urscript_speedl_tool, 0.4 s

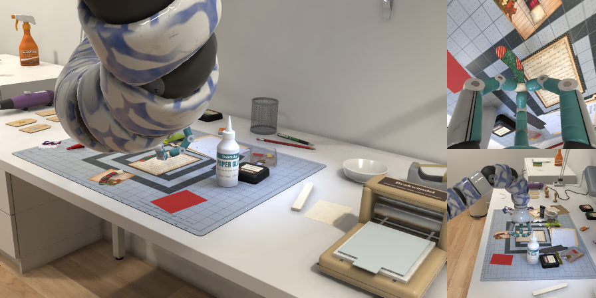R -119 372 1031, -1 100 2, 19 -1 98, 16, tips 0 -17 133, 14 9 133, -12 7 133. Camera 415, 1 32 95, 100 -3 0

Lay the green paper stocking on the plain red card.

speedl(in_tool([-0.133, -0.175, 0.009, -0.02, 0.01, 0.01]), a=5)
rq_move(231)
set_thumb([0.000, 0.000, 0.000])
set_index([0.000, 0.000, 0.000])
set_middle([0.000, 0.000, 0.000])
